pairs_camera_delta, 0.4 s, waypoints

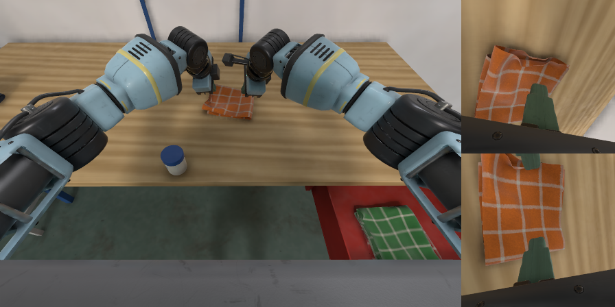R 48 -213 636, -20 9 98, -3 -100 9, 0. L -61 -224 647, 18 10 98, 1 -99 10, 0. Base. Head 0 55. Camera 1276, 0 -57 -82

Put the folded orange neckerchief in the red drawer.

R: position x=+2 y=+11 z=+28 rotation rx=+1.5 ry=-2.5 rz=-3.6 | L: position x=+11 y=+9 z=+29 rotation rx=+1.5 ry=+0.5 rz=-2.2 grip=+1 | base forward=+0 left=+0 turn_left=+0.0
